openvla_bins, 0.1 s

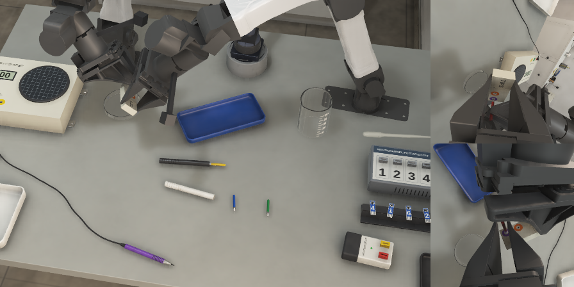R -163 -134 1474, 50 77 39, -8 49 -87, 15. L -173 -80 1437, -70 37 61, -70 -49 -51, 31. Camera 1217, 0 -63 -78

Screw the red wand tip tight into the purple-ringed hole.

128 128 128 128 128 128 52 128 128 128 128 128 128 71
